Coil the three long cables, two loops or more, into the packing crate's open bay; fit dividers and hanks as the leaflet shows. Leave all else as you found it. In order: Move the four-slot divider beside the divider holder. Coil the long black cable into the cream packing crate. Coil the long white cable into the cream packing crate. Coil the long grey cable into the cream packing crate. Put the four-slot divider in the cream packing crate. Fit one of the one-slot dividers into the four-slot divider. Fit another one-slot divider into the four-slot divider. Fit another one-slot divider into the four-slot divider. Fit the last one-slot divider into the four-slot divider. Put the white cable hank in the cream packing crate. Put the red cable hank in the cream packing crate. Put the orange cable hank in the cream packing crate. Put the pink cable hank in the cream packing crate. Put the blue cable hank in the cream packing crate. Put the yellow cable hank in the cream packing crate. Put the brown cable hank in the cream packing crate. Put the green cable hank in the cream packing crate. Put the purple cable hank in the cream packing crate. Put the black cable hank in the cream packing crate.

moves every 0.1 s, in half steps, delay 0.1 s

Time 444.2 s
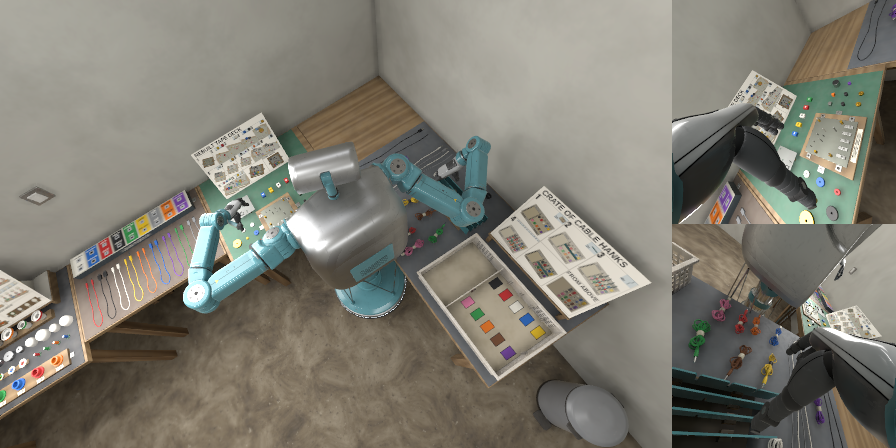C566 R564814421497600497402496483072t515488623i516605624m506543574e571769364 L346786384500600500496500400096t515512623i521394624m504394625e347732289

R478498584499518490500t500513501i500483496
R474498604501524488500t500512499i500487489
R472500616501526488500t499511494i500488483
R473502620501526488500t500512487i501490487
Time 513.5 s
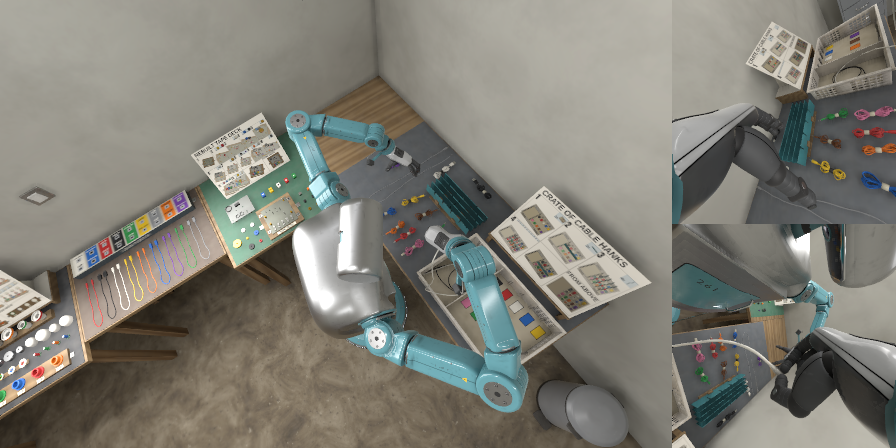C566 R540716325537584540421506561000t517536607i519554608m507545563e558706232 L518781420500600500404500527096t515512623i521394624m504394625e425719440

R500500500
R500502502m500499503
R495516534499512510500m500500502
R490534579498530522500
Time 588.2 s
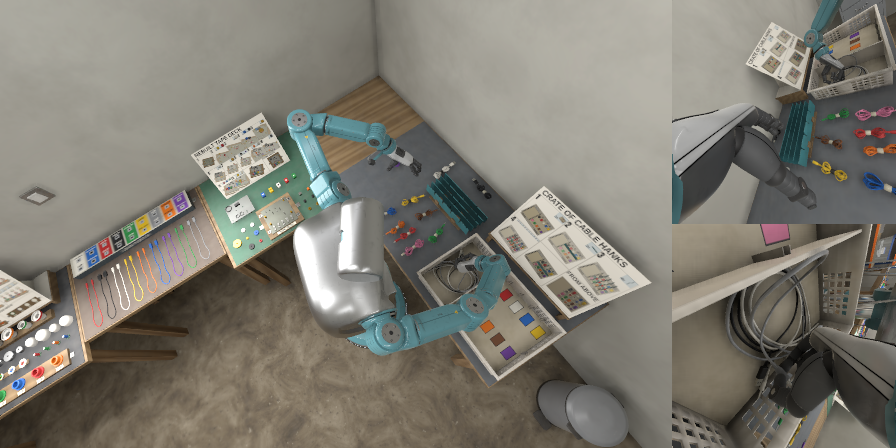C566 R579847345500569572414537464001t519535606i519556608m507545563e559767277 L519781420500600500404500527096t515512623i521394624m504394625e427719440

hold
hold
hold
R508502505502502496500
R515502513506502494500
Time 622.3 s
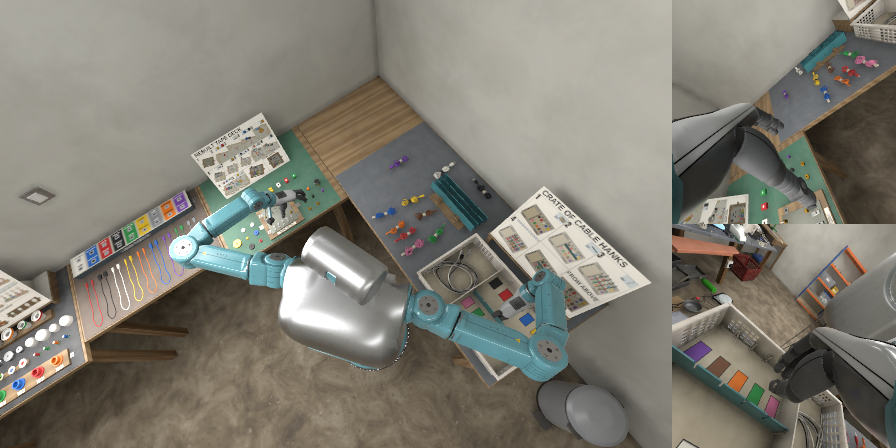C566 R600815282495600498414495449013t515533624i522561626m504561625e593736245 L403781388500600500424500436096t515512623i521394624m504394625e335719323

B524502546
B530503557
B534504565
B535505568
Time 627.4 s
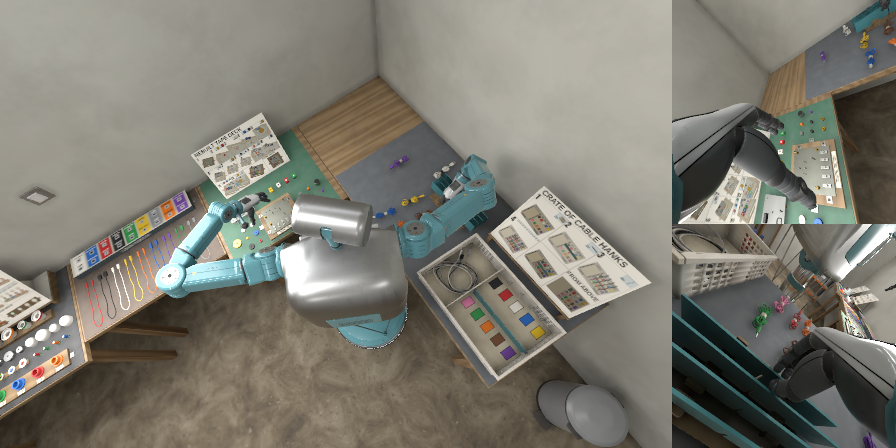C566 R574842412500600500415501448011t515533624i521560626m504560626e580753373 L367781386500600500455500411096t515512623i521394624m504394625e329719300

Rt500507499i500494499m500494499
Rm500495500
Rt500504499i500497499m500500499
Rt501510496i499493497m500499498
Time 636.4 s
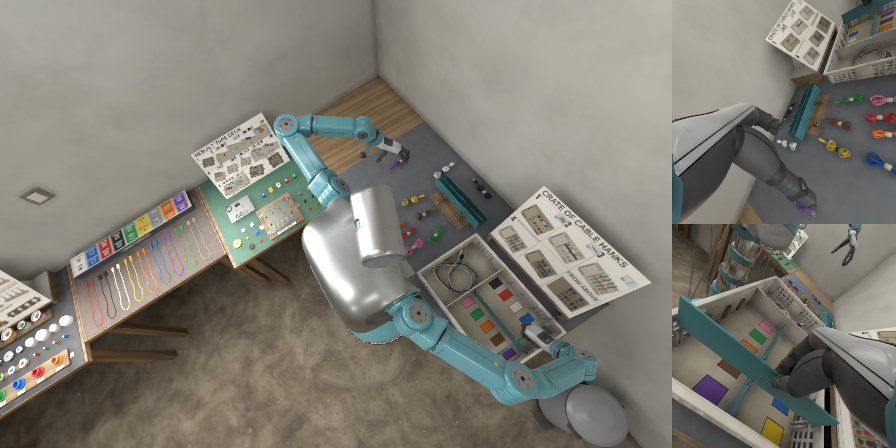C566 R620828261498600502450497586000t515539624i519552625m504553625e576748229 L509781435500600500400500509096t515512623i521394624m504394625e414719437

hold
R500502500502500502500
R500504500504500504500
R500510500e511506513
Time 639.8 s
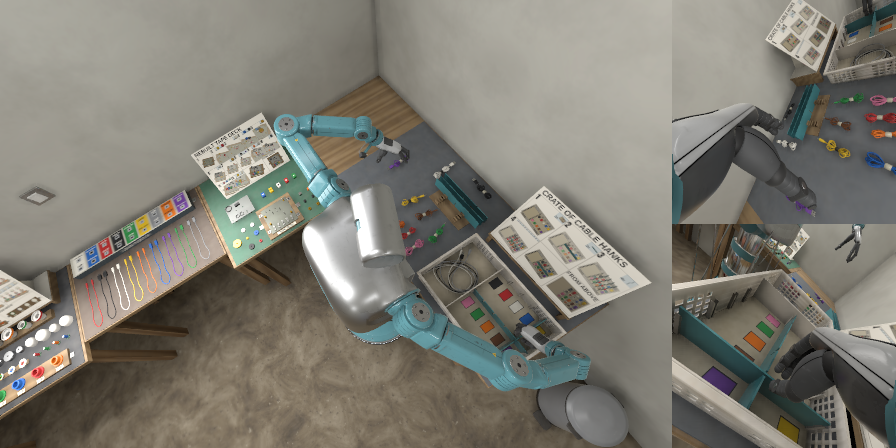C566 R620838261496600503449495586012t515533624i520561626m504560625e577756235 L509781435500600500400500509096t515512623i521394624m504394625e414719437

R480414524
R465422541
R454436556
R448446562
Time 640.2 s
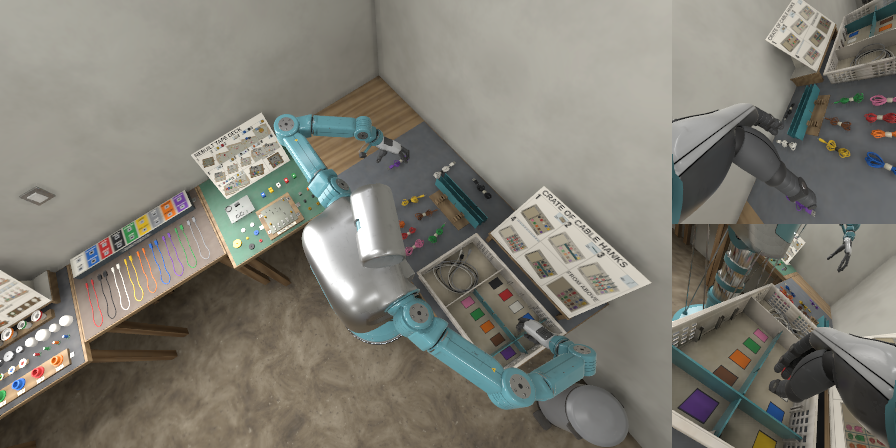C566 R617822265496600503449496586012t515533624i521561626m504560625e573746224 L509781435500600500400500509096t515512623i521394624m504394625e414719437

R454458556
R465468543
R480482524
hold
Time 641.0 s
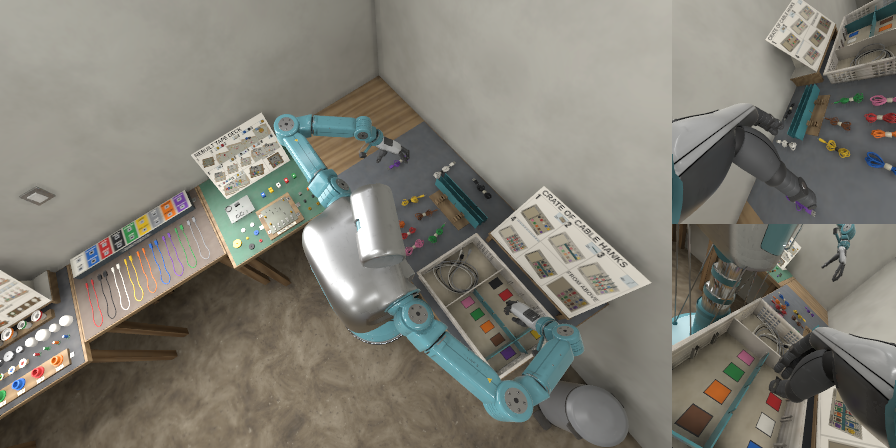C566 R605810278496600503449495586012t515533624i521561626m504560625e569742218 L509781435500600500400500509096t515512623i521394624m504394625e414719437

B502504521
R500500502 B502507533
B503509544
B504511552
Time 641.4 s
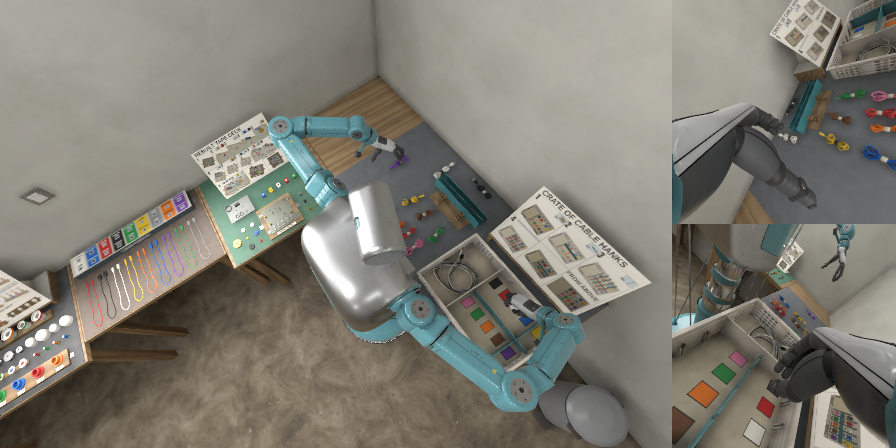C566 R607810285495600503445495584012t515533624i521561626m504560625e574742226 L503781437500600500400500504096t515512623i521394624m504394625e407719435

B504513560
B504515567
B505515572
B505516575
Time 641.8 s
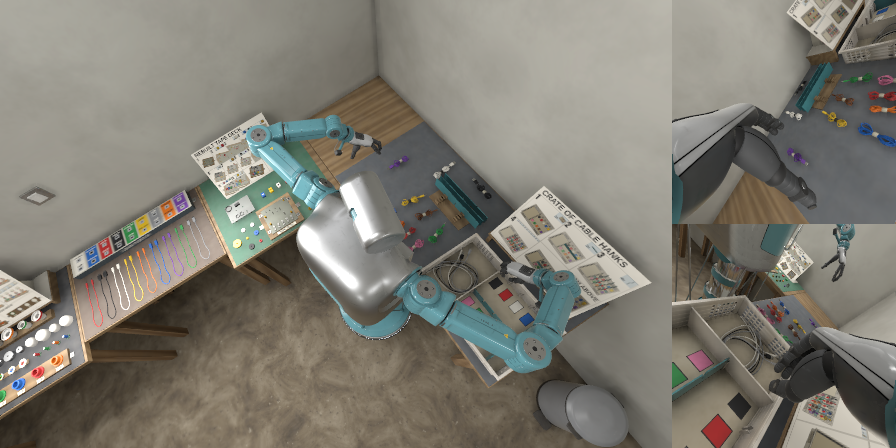C566 R609810318495600502430495571012t515533624i521561626m504560625e588742251 L478781447500600500401500485096t515512623i521394624m504394625e385719426

B505516577
B505516577
B505516575
B504516572
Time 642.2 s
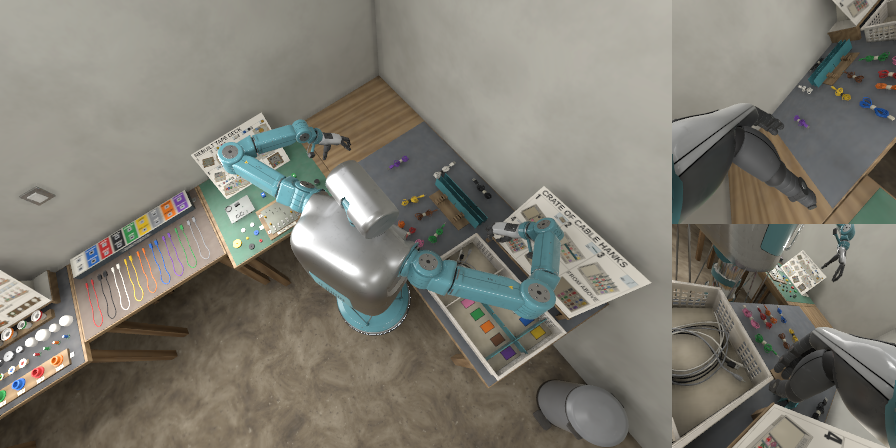C566 R604810352494600501417495555012t515533624i521561626m504560625e598742287 L449781451500600500406500465096t515512623i521394624m504394625e360719410

B504514567
B504513560
B504511552
B503509544
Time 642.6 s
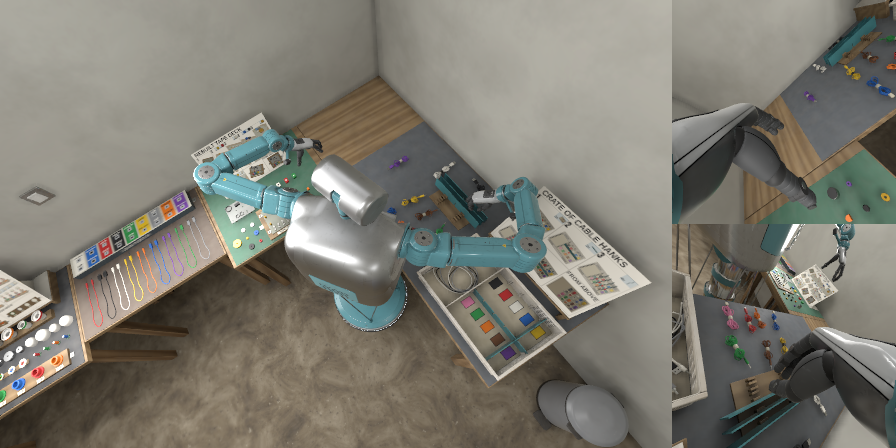C566 R590810389494600499406495534012t515533624i521561626m504560625e600742320 L416781449500600500417501444096t515512623i521394624m504394625e342719391

B502507534
B502505523
B501502511
hold
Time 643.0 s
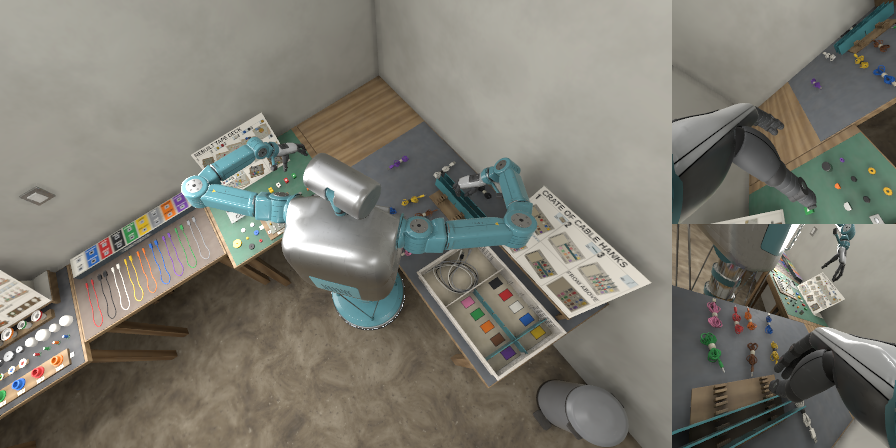C566 R581810405495600499403495524012t515533624i521561626m504560625e598742337 L401781445500600500424501435096t515512623i521394624m504394625e334719379

hold
hold
hold
hold
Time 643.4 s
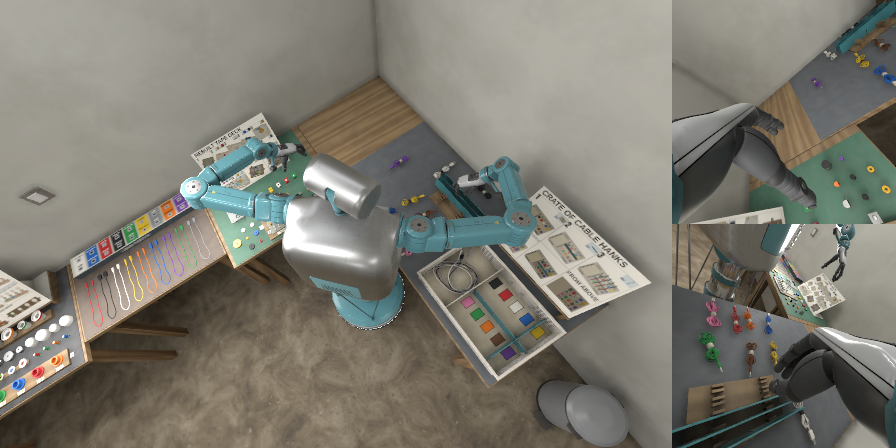C566 R581810405495600499403495523012t515533624i521561626m504560625e598742337 L401781445500600500424500435096t515512623i521394624m504394625e334719379

hold
R500502500500498500500
R498508506500486500500
R499514512502472498500
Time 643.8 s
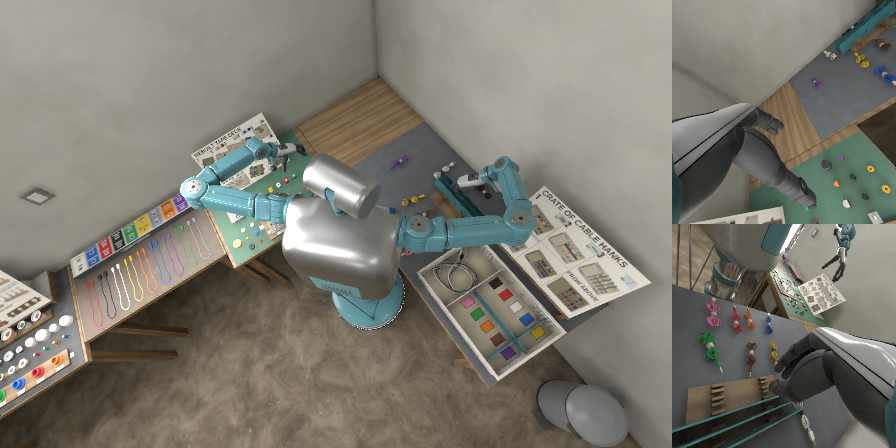C566 R580810405495600499403495523012t515533624i521561626m504560625e598742337 L401781445500600500424500435096t515512623i521394624m504394625e334719379

R497524520502456496500
R498532524502442496500
R496540532502436496500
R495548534504434496500
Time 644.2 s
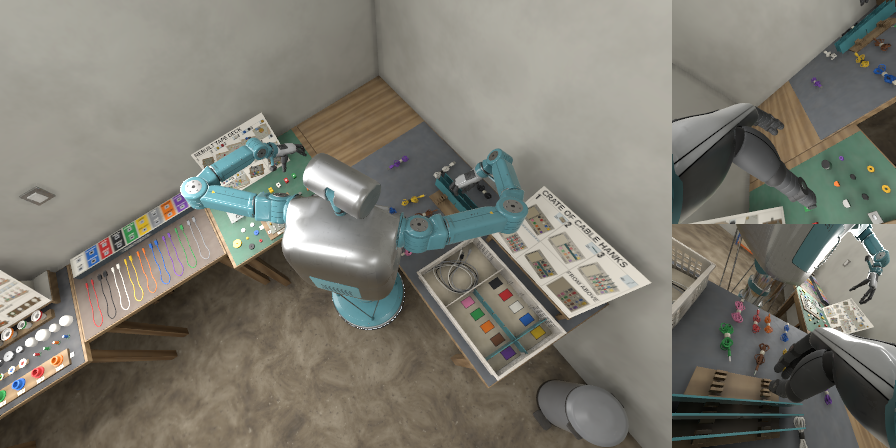C566 R580816410497600499401497486012t515533624i521561626m504560625e596746349 L401781445500600500424500435096t515512623i521394624m504394625e334719379

R494556529502440496500
R497558520502452496500e465524569
R499556512502472496500
R500550506
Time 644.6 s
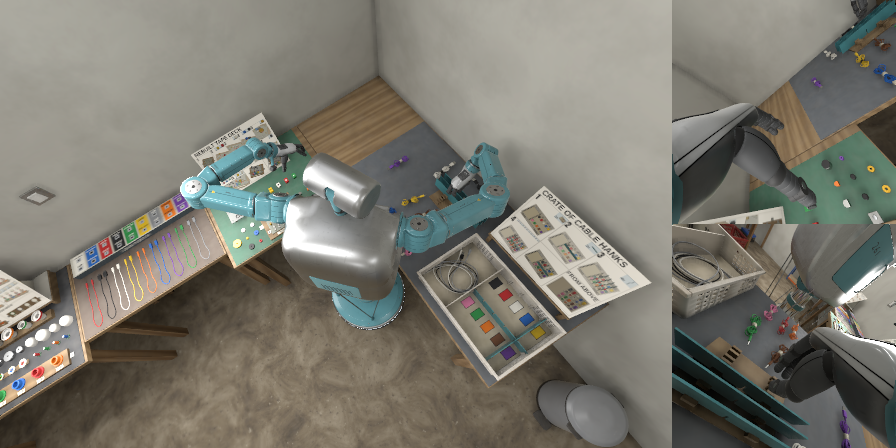C566 R579828415499600500414499449012t515533624i521561626m504560625e589752367 L401781445500600500424500435096t515512623i521394624m504394625e334719379

R500532500
hold
hold
hold
hold
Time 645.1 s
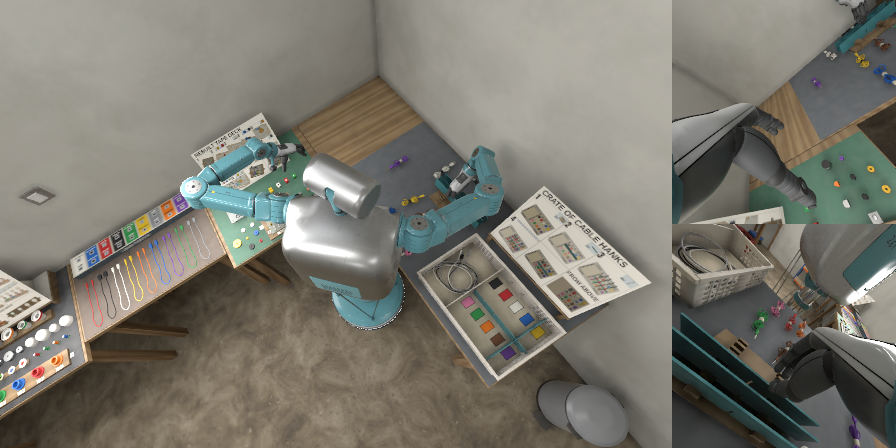C566 R579833415500600500415500448012t515533624i521561626m504560625e586755370 L401781445500600500424500435096t515512623i521394624m504394625e334719379

R500516502
R498532500
R498536500
R500530500
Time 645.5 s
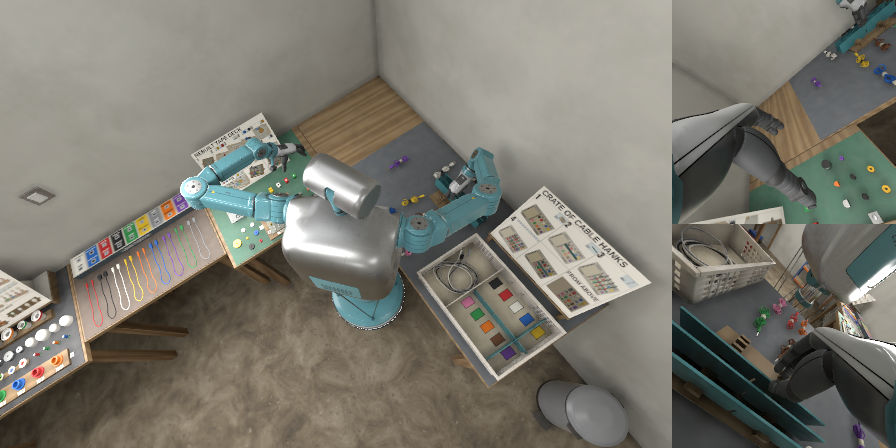C566 R579837416500600500415500448012t515533624i521561626m504560625e585757371 L401781445500600500424500435096t515512623i521394624m504394625e334719379

R500524500
R500520500
R498512500
R500504500
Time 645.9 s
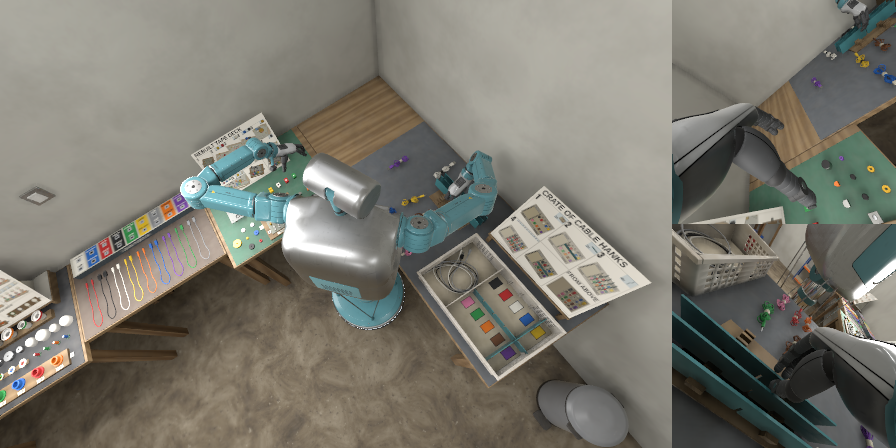C566 R579842416500600500415500448012t515533624i521561626m504560625e582761373 L401781445500600500424500435096t515512623i521394624m504394625e334719379

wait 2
R500500500
hold
Rt500505500i500494500m500495500
hold
Rt500505500i500493499m500495500
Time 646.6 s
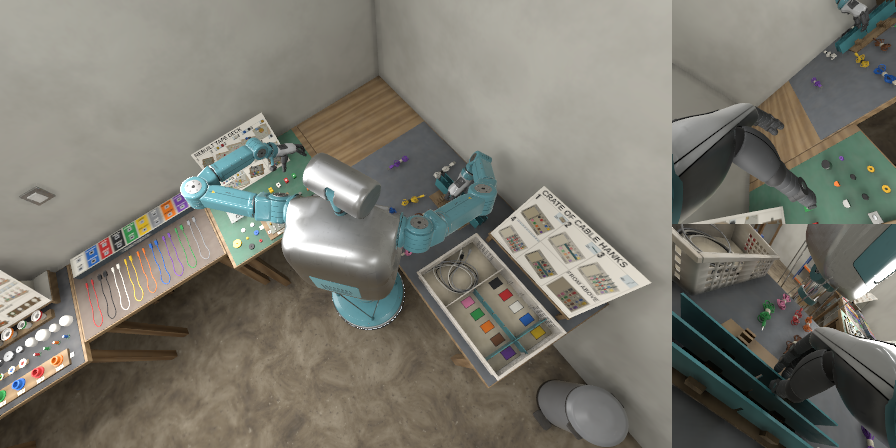C566 R579843415500600500415500448011t515534624i521560626m504559625e582761373 L401781445500600500424500435096t515512623i521394624m504394625e334719379

Rt500504500i500494499m500495500
Rt500504500m500495500
Rt500503499i500498499m500500499
Rt501509496i499495497m500499498
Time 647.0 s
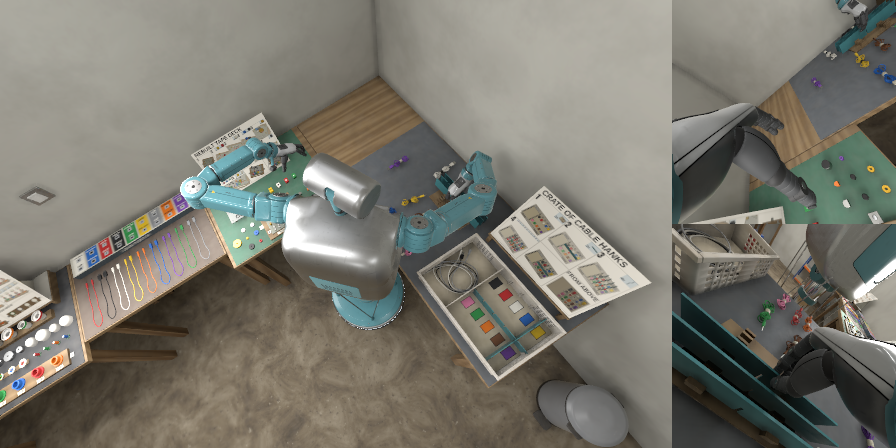C566 R579843415500600500415500448001t515538625i521553626m504554626e582761373 L401781445500600500424500435096t515512623i521394624m504394625e334719379

Rt501515494i499491496m500497497
hold
Ri499490496m500496498
hold
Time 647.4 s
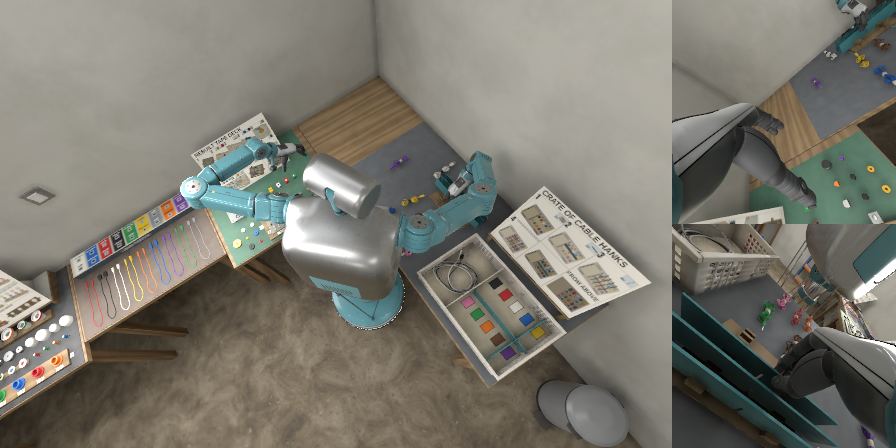C566 R579843415500600500415500448000t515540624i521553625m504554625e582761373 L401781445500600500424500435096t515512623i521394624m504394625e334719379

hold
R500484500
R500464500
R502446500
R500432500e525460482
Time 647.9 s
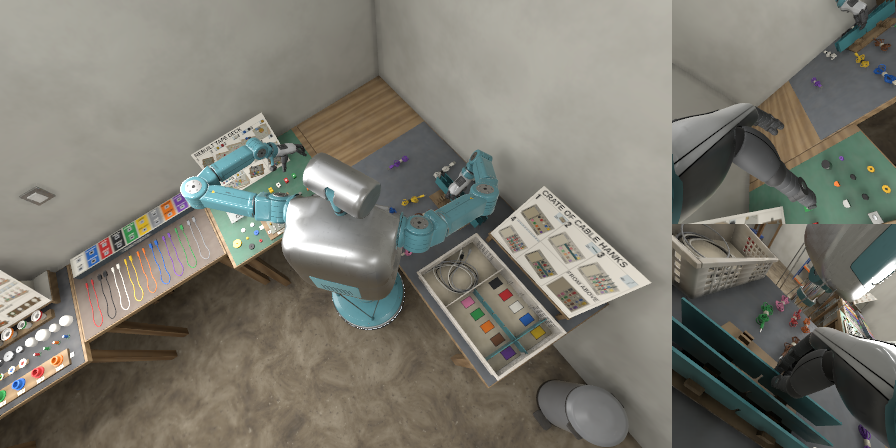C566 R579840415500600500415500448000t515540624i521553625m504554624e584759371 L401781445500600500424500435096t515512623i521394624m504394625e334719379

R496420500e525454480
R490416499e522456478
R480424497
R472440496
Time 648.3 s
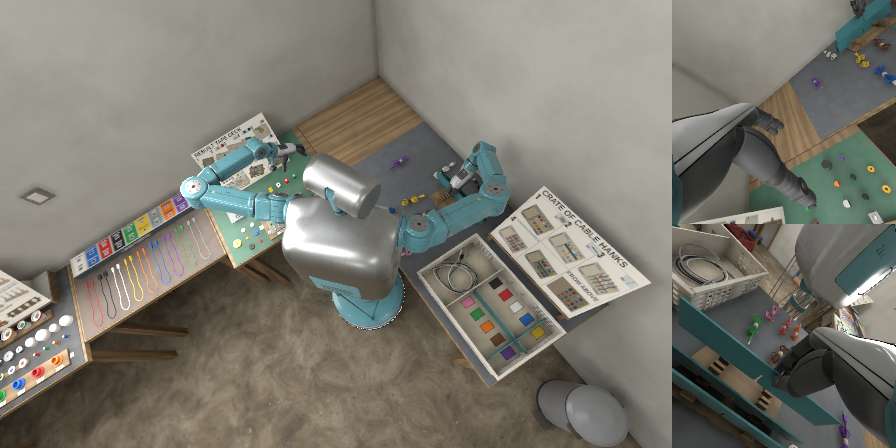C566 R578823415501600501415501448000t515540624i521553625m504554624e589750367 L401781445500600500424500435096t515512623i521394624m504394625e334719379

R478466500
hold
hold
R500500500
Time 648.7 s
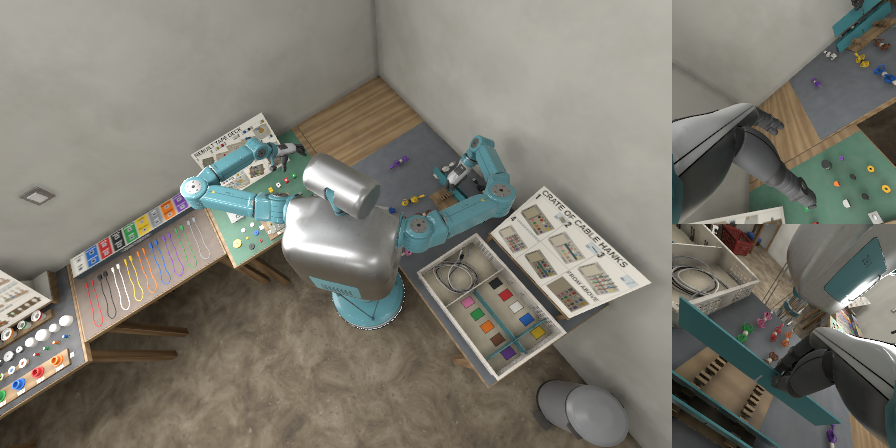C566 R574815415501600501415501448000t515540624i521553625m504554624e591747365 L401781445500600500424500435096t515512623i521394624m504394625e334719379

B500500499
B498499493
B495496482
R502500498 B491494468
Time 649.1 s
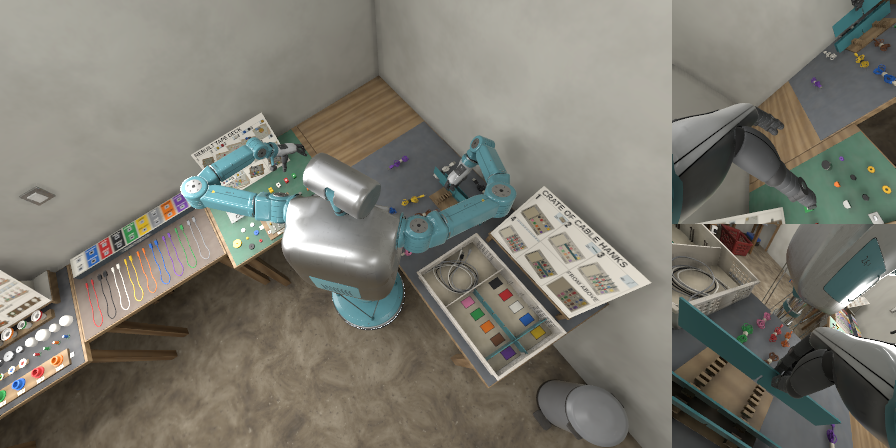C566 R575815414500600500414500449000t515540624i521553625m504554624e591747363 L402781445500600500424500435096t515512623i521394624m504394625e334719379

B488492456
B485490445
B482489437
B480488431
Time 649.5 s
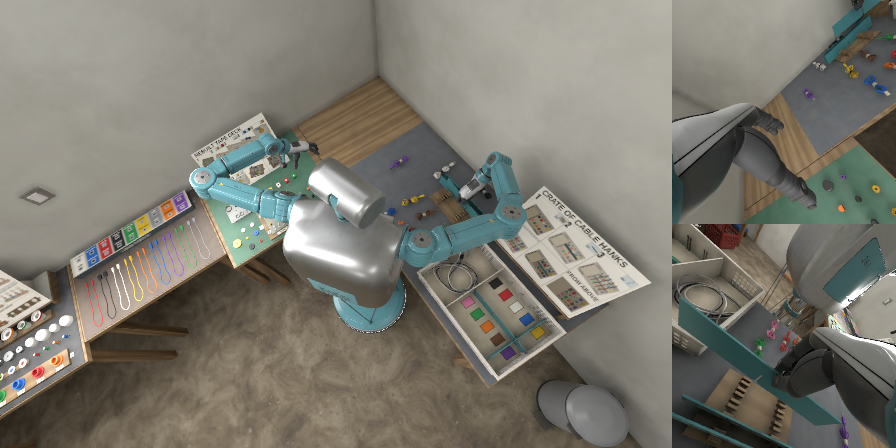C566 R585815393500600500408500460000t515540624i521553625m504554624e595747341 L418781446500600500416500446096t515512623i521394624m504394625e342719390

B479488428
B479488427
B480488428
B481488431
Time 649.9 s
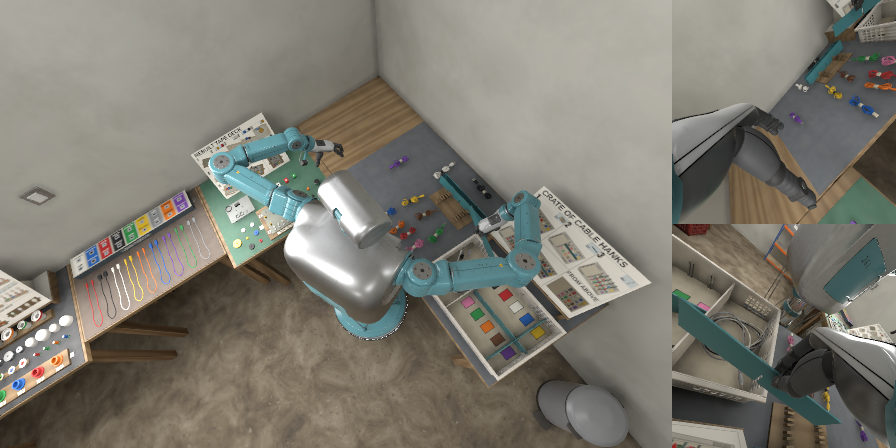C566 R597815354500600500402500481000t515540624i521553625m504554624e595747301 L445781443500600500406500465096t515512623i521394624m504394625e359719404

B483489437
B485491446
B488493457
B492494469
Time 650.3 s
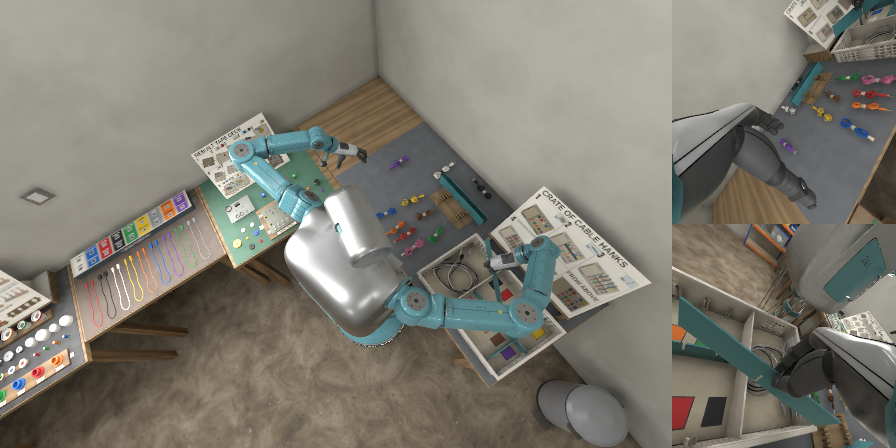C566 R600815322500600500400500498000t515540624i521553625m504554624e587747267 L466781436500600500402500482096t515512623i521394624m504394625e376719414

B495496481
hold
hold
hold
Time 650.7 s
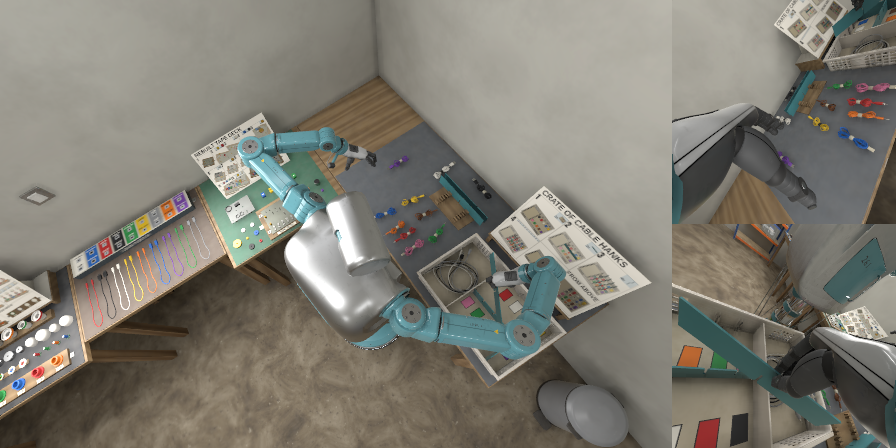C566 R599815307500600500400500507000t515540624i521553625m504554624e583747256 L475781431500600500400500491096t515512623i521394624m504394625e382719416

hold
hold
hold
hold
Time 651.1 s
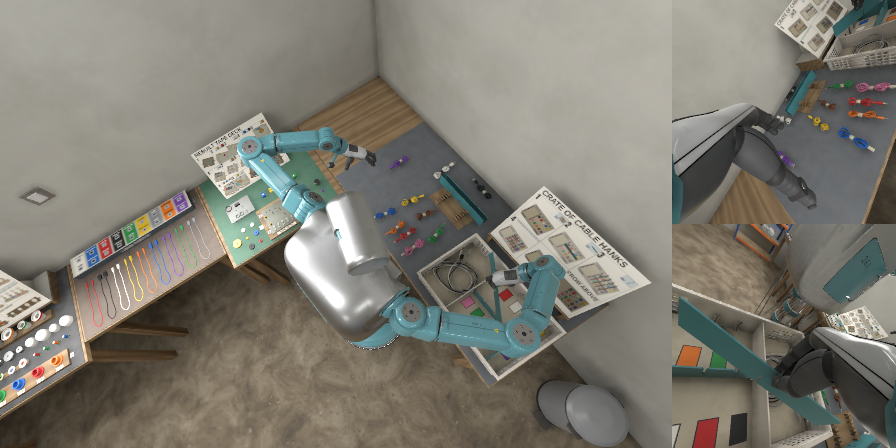C566 R599815308500600500400500507000t515540624i521553625m504554624e584747257 L475781432500600500400500490096t515512623i521394624m504394625e382719416

R505500488500512500500
R512500471502524500500
R519502453502538498500
R522502444502548498500
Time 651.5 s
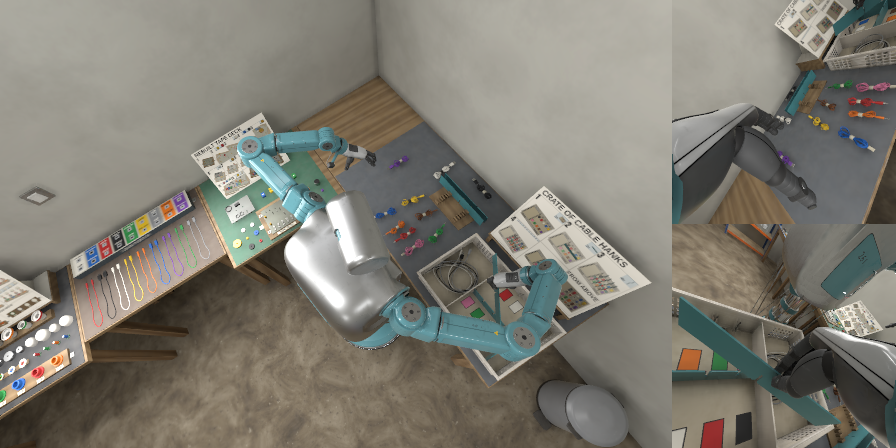C566 R600815306500600500401500512000t515540624i521553625m504554624e583747253 L475781432500600500400500490096t515512623i521394624m504394625e382719416

R522502440504552500500
R523502436504552500500t502514495m500497499
R525500434502554498500
R525502434502554498500
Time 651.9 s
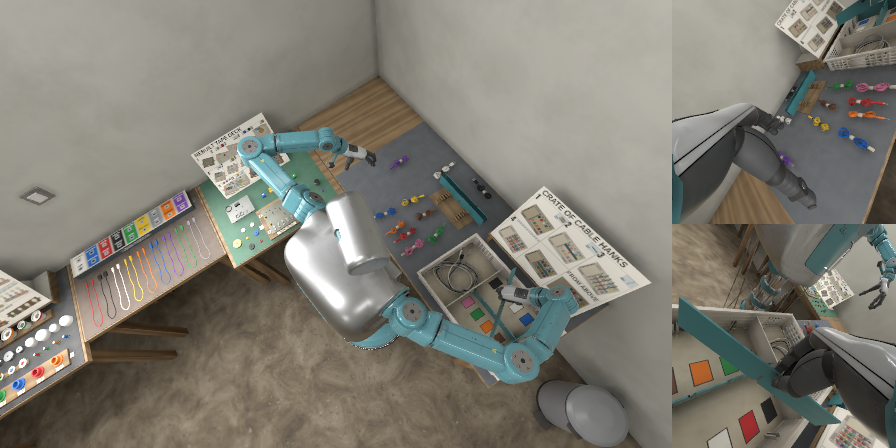C566 R605815292502600502413500550000t515540624i521553625m504554625e578745238 L475781432500600500400500490096t515512623i521394624m504394625e382719416

R523502434502552498500
R523504436504550498500
R518512451502538500500
R514520467502522500500
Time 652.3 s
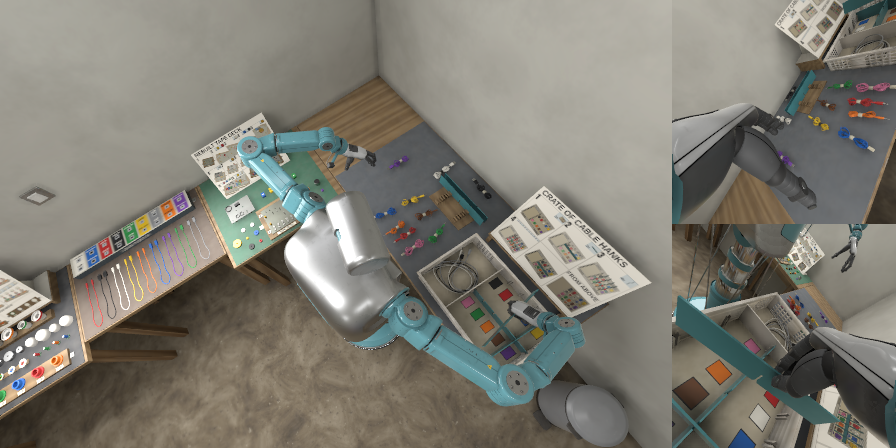C566 R610816280504600502435501576000t515540624i521553625m504554625e571743226 L475781432500600500400500490096t515512623i521394624m504394625e382719416

R507516483500510500500
hold
hold
R500500500
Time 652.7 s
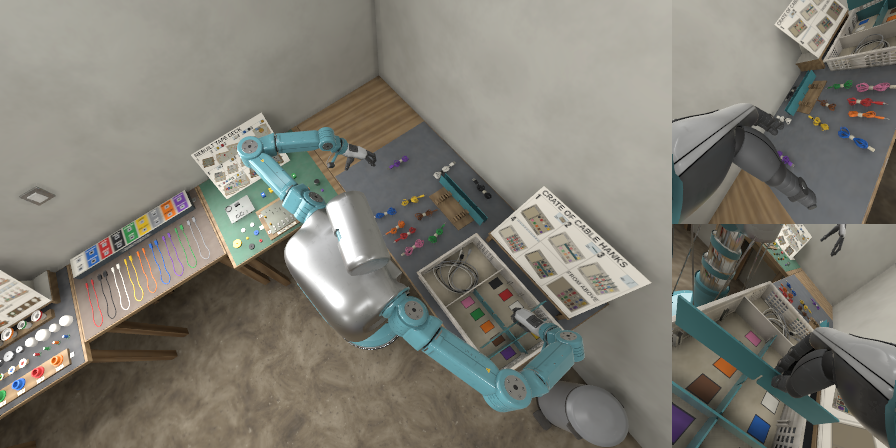C566 R612819274504600503448500585000t515540624i521553625m504554625e569743224 L475781432500600500400500490096t515512623i521394624m504394625e382719416

hold
R500504500504504504500
R500508500507506508500
R500512498504506506500
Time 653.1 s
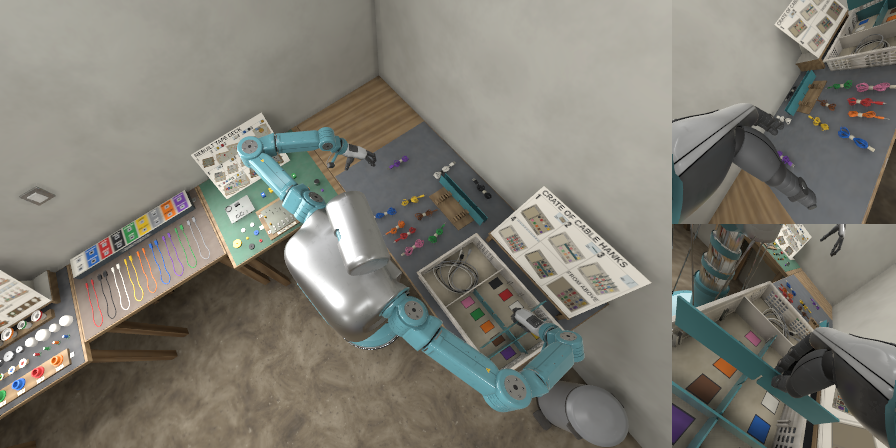C566 R612819274504600503448500585000t515540624i521553625m504554625e569743224 L475781432500600500400500490096t515512623i521394624m504394625e382719416

R500514500
R500514500
R500514500
R498508498
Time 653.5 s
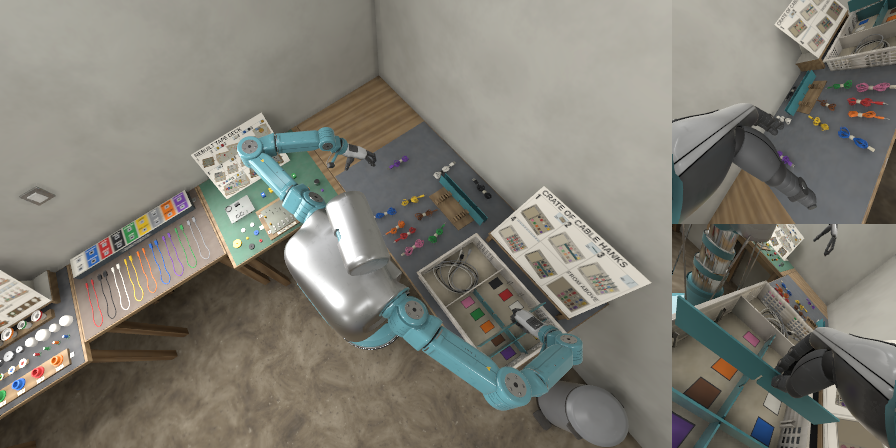C566 R612822274501600506451495587000t515540624i521553625m504554625e570744225 L475781432500600500400500490096t515512623i521394624m504394625e382719416

R496502498
R496500498
R498502498
R500508500498500502500
